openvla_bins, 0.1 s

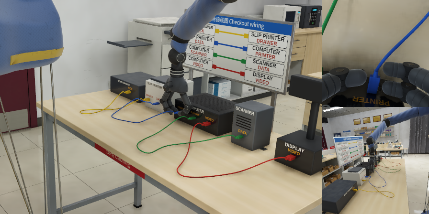R 69 32 1812, 0 94 35, -72 -25 65, 22, tips 0 -24 158, 15 20 159, -15 21 160. Base. Camera 1426, 4 -95 -31

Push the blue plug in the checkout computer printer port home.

128 119 124 128 128 128 64 128 128 128 128 128 128 128 128 128 128 128 128
